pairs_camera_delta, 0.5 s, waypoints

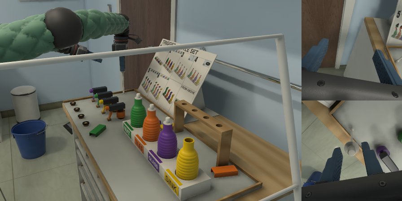R -137 -161 1326, 0 93 38, 1 38 -93, 34. L -279 -227 1473, 89 29 36, 24 37 -90, 78. Base. Camera 498, 0 -93 -38

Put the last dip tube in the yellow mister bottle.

R: position x=+0 y=+1 z=+1 rotation rx=-0.1 ry=+0.1 rz=-0.4 grip=-33 | L: position x=+0 y=+0 z=+0 rotation rx=+0.0 ry=+0.0 rz=+0.1 | base forward=+0 left=+0 turn_left=+0.0
